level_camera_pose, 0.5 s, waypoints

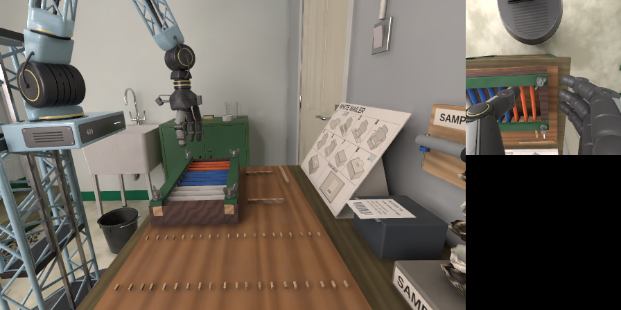R -177 172 884, 0 100 0, 13 0 99, 75, tips 0 -57 176, 30 42 178, 0 41 178, -30 44 179. Camera 322, -1 27 96, 100 5 0
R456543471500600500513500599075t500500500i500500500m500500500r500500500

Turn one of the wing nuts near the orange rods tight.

R456543472500600500503500600043t500521500i500487500m500489500r500485500
